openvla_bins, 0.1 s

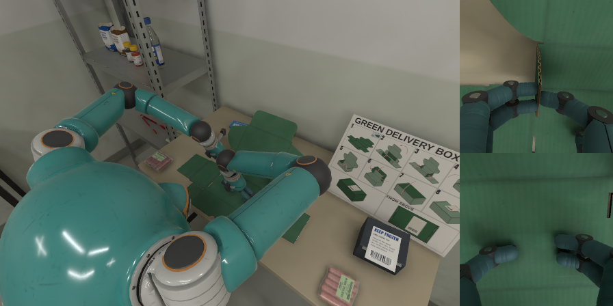R 37 167 960, 19 61 77, 79 37 -49, 43, tips 0 -31 129, 12 28 130, -12 31 129. L -25 27 1021, 31 43 85, 78 39 -48, 0, tips 0 11 130, 12 -6 131, -12 -5 130. Base. Camera 1573, -7 -71 -70

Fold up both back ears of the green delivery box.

128 128 128 128 128 128 70 128 130 128 128 126 128 128 128 128 129 127 129 128 128 128 5 128 129 128 128 127 128 128 127 128 128 128 128
